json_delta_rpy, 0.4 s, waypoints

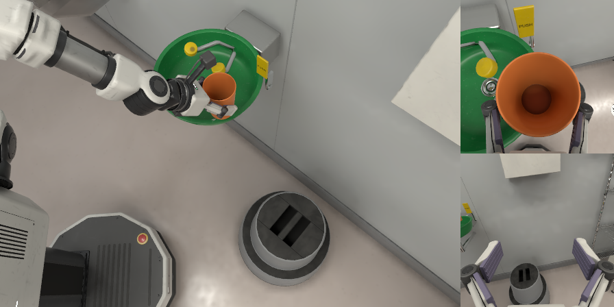R 534 -270 1087, 80 59 -7, 59 -81 -7, 96. L 583 342 1030, 59 33 -74, 49 -87 0, 67. Camera 620 -74 1734, -3 36 -93, 100 -6 -6

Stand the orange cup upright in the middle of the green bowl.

{"right": {"position": {"x": 0.1, "y": 0.0, "z": 0.0}, "rotation": {"roll": -0.1, "pitch": 0.0, "yaw": -0.1}}, "left": {"position": {"x": -62.6, "y": 47.6, "z": -3.0}, "rotation": {"roll": 1.6, "pitch": -1.9, "yaw": 15.1}, "grip": 0.65}}
